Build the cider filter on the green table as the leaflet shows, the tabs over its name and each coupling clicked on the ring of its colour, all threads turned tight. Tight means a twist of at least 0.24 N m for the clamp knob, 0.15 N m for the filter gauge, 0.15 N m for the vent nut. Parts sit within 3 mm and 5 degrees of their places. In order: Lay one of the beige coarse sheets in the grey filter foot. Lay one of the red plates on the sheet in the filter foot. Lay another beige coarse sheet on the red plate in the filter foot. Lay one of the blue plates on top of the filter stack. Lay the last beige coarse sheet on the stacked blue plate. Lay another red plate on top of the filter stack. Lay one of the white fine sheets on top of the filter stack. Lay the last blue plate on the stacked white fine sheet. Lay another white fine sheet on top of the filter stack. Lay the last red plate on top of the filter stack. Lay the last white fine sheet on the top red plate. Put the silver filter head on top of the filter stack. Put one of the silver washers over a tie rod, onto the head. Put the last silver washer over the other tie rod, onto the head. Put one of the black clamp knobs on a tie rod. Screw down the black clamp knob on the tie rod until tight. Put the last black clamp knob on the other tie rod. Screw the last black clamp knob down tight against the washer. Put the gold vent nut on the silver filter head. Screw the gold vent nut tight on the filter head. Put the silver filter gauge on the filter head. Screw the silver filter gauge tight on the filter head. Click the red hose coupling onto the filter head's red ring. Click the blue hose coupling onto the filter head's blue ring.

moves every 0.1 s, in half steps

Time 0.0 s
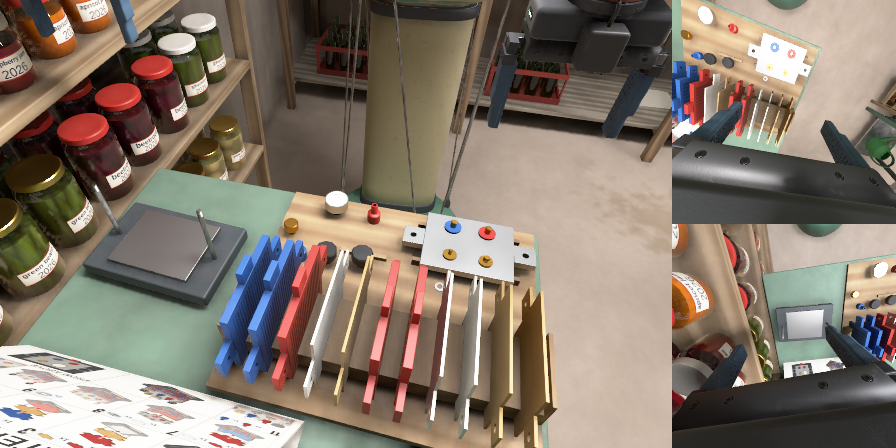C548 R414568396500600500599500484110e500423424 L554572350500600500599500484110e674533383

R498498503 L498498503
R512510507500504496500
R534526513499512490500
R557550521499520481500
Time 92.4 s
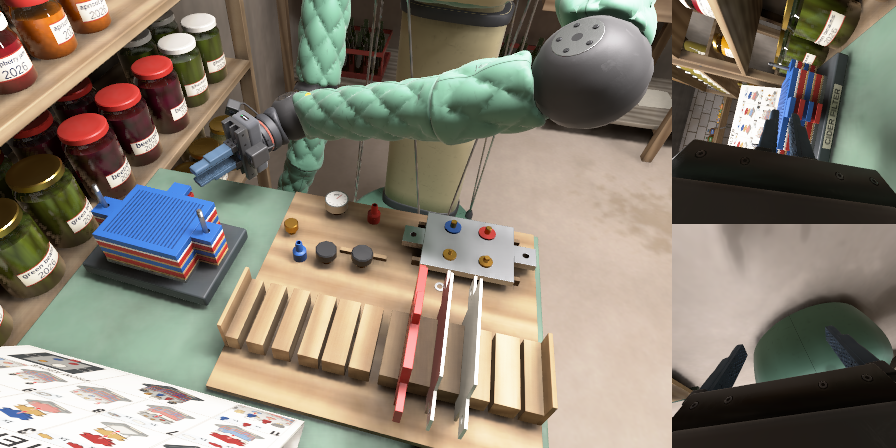C548 R471813490545587520490482598110e485645483 L438624390429507430502600508015e568562364

L565470463535490511504
L583470432549484514500
L597478419559480518500
L599482419561476519500
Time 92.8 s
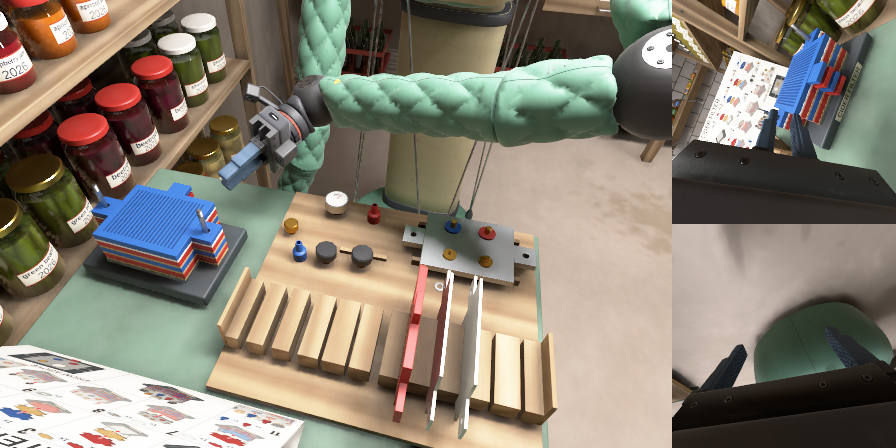C548 R471813490545587521490482598110e485645483 L454620379435524428491592539019e590562358

L599484419561474519500
L601482415560468520500
L601482415556466518500
L599484419553462516500
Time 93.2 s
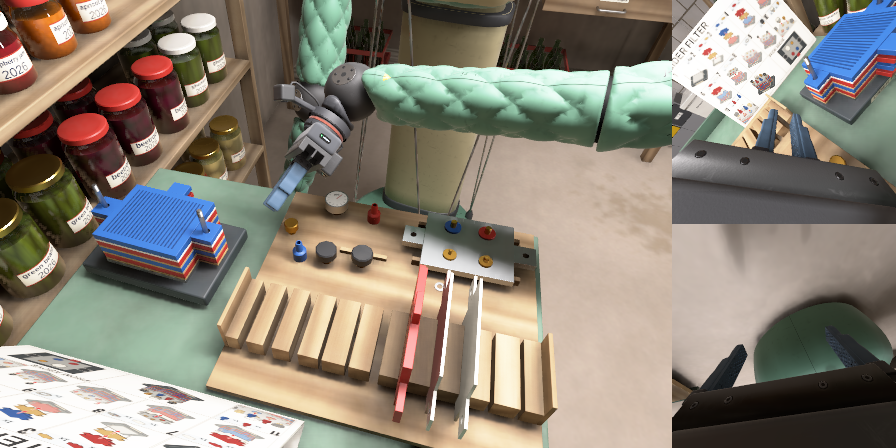C548 R471813490545587521490482598110e485645483 L474617361445546430468565569019e618563356

L601482420553460516500e605486505
L600482421551456515500
L601480420549454514500
L601482420546450512500
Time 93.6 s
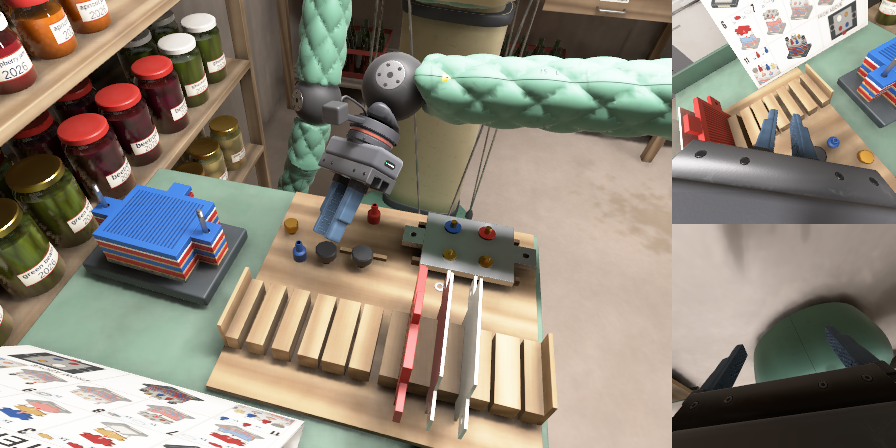C548 R471813490545587521490482598110e485645483 L495614345459566437440533573019e639560358

L604480419544448511500
L602480422541446509500
L599480423539444508500
L596482426535444506500
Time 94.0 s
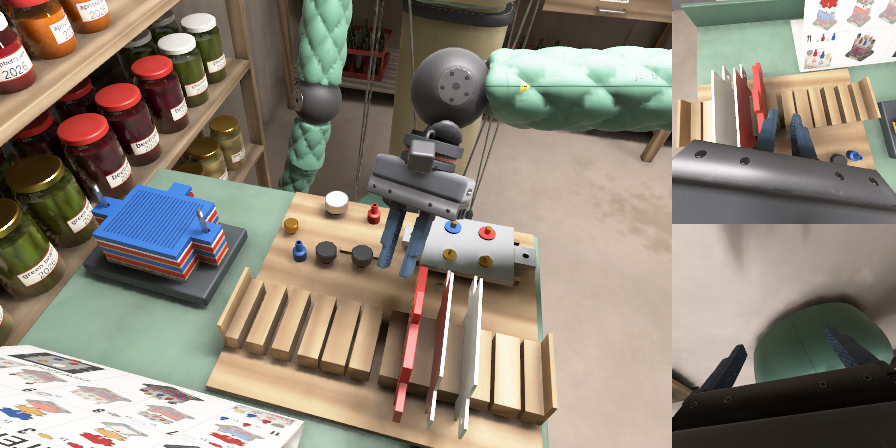C548 R471813490545587521490482598110e485645483 L516610328476581447414508551019e655556361

L586486434529448505500
L561500454520462502500
L531514478509480500500
L510514494
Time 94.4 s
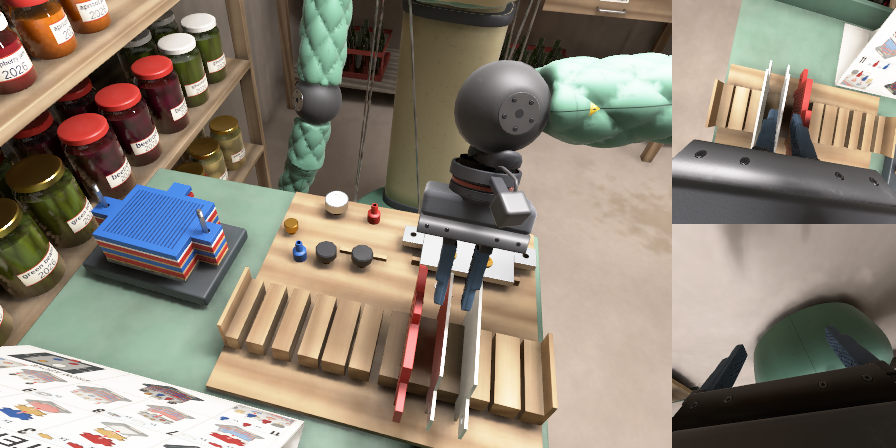C548 R471813490545587521490482598110e485645483 L529610318487588455404499526019e661556363

hold
hold
hold
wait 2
L495496504
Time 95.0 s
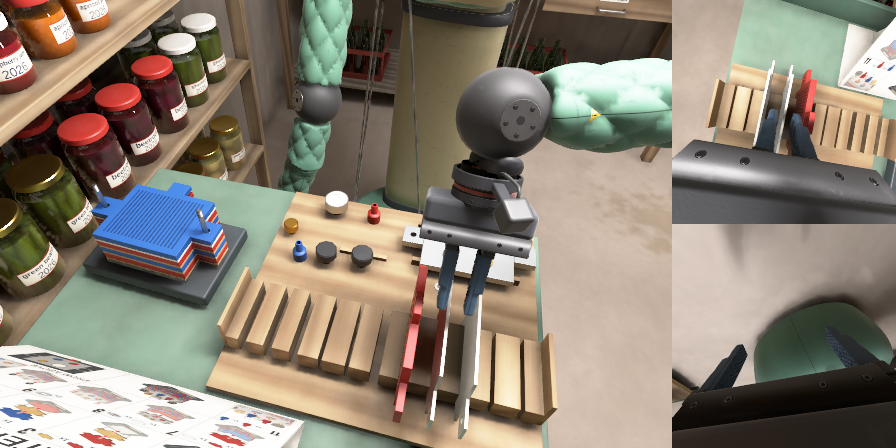C548 R471813490545587521490482598110e485645483 L530611317487588455403500526019e661556363

hold
hold
hold
L498520503
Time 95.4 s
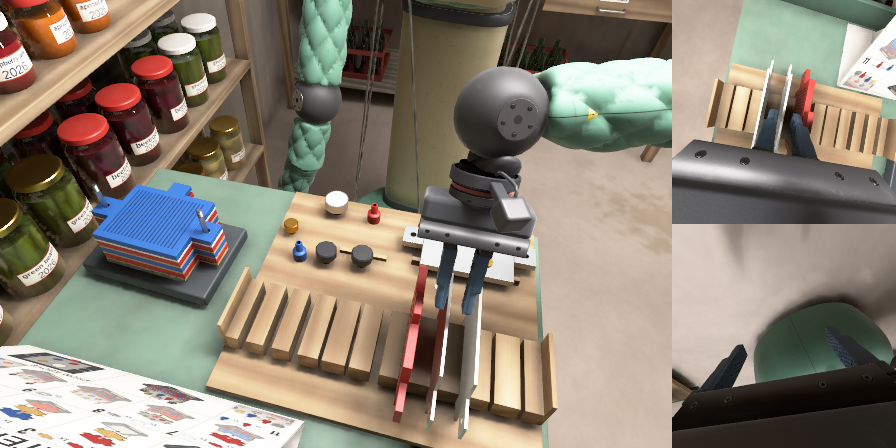C548 R471813490545587521490482598110e485645483 L529611317487588454403500526019e661556363

L496542502500498500500
L496552502
L499546502501500498481
L501528503
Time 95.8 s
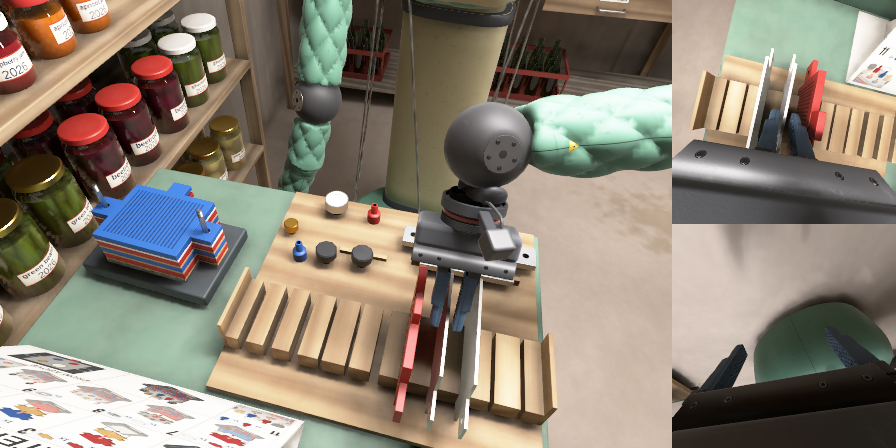C548 R471813490545587521490482598110e485645483 L529622317488589455403500526005e659560363

L499508502500500500500
hold
L499496502
L499472502
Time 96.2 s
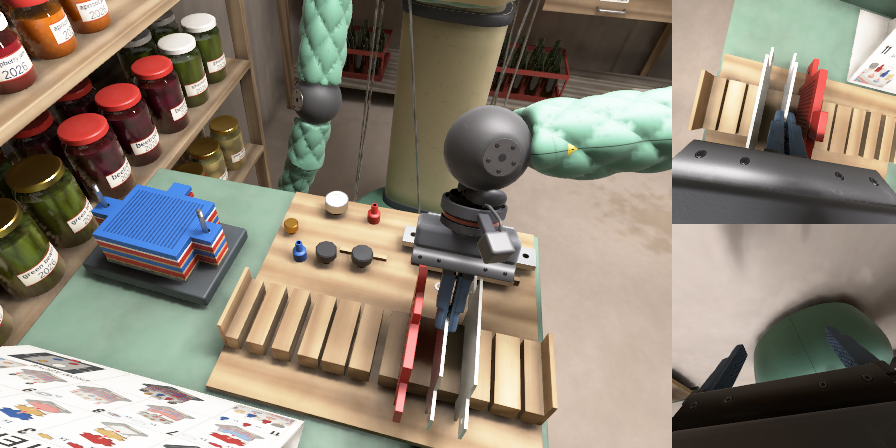C548 R471813490545587521490482598110e485645483 L529622317488589455403500525003e659561364

L499442502
L499402502
L500376504e498446483
L499362506
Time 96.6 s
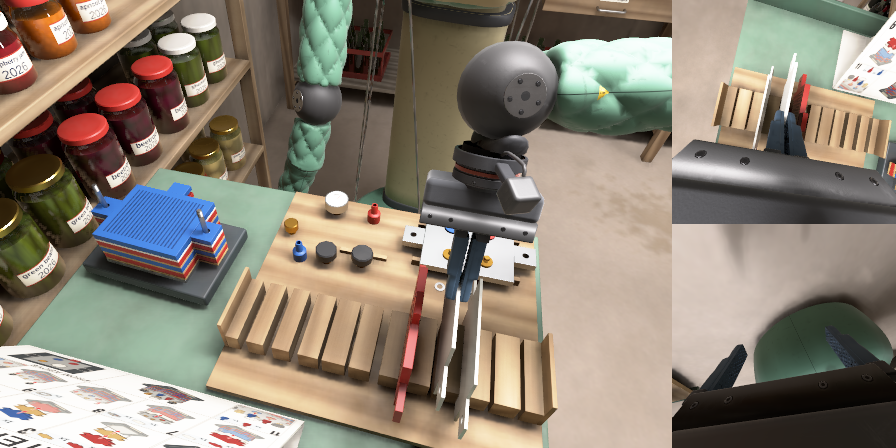C548 R471813489545587521490482598110e485645483 L529601317488588455403500525003e660553362

L491366508498504499500
L468382519491516500500
L442408533483530497500
L414456550472544496500
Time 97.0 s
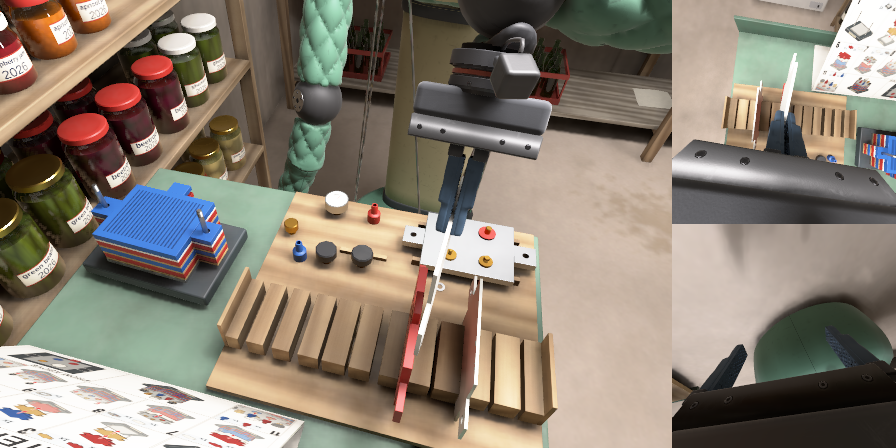C548 R471813490545587521490482598110e485645483 L521580322482585450408504539003e657543358

L395498560465554494500
L382528569458558492500
L385534568457556491500
L386538571453554489500
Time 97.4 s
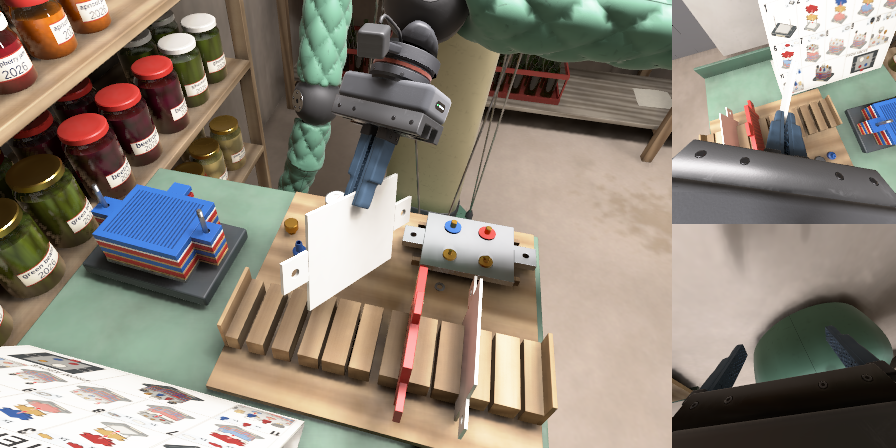C548 R471813490545587521490482598110e485645483 L498585334465570438430525567003e644545355

L386538571451552488500
L386538571449548485500
L387538569447544484500
L385536572443542483500
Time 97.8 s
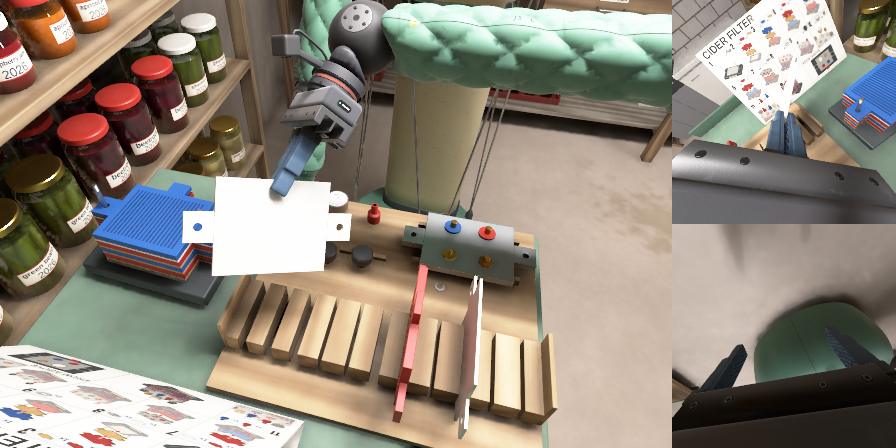C548 R471813490545587521490482598110e485645483 L475594348449550430459557571003e625549352

L388536572443538483500
L390534571441534482500
L389536573439532481500
L389534573436528482500
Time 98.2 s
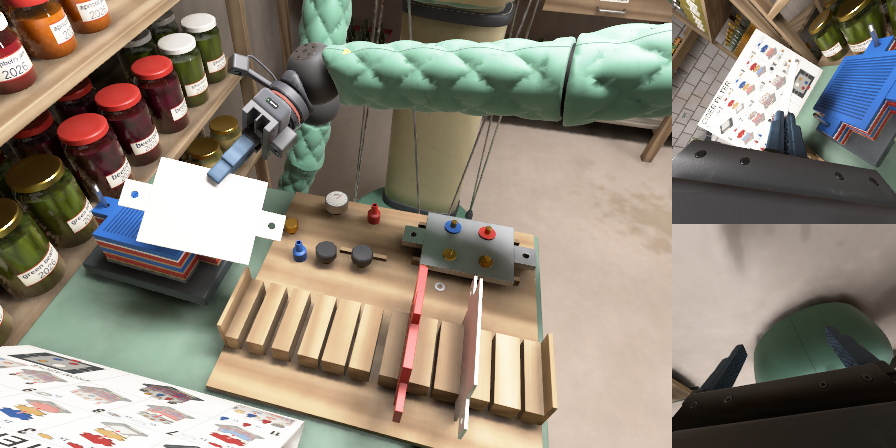C548 R471813490545587521490482598110e485645483 L452602362437527427483587547003e600551353

L393534570436522482500
L395532571436518482500
L406532564440514484500
L437532545459510488500
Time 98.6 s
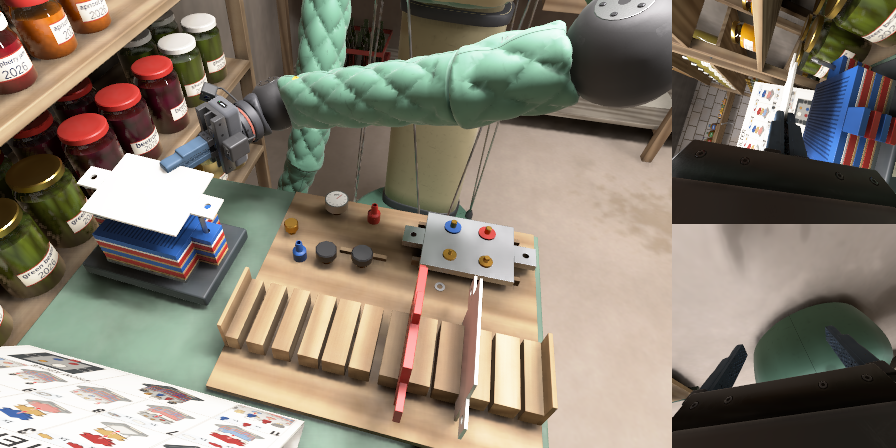C548 R471813490545587520490482598110e485645483 L430609376430503429498600506003e571552360

L469532526478506494500
L492520509492502498500
hold
hold
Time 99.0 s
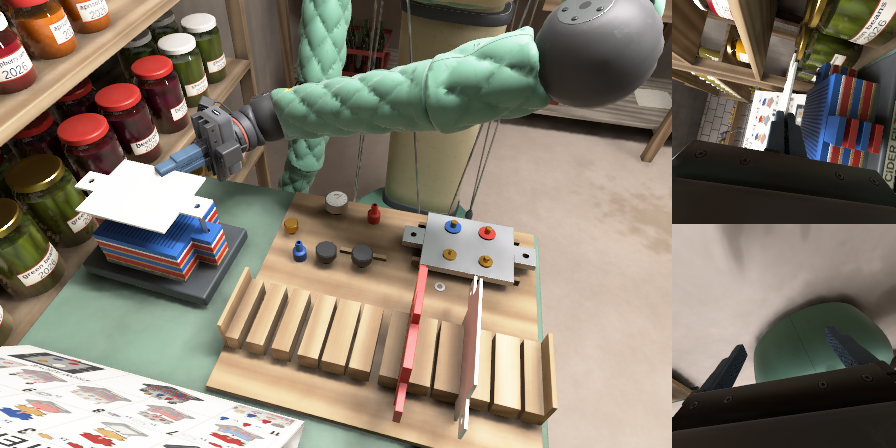C548 R471813489545587520490482598110e485645482 L428613378429500430500600500003e565554363

hold
hold
hold
L504496500
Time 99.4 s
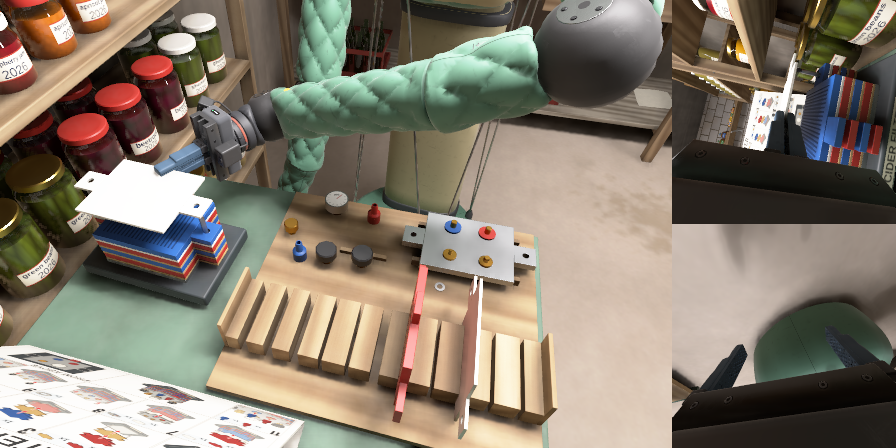C548 R471813490545587520490482598110e485645483 L428613378429500430500600500003e565554363

L507496500
hold
L504496500
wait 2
L502498501
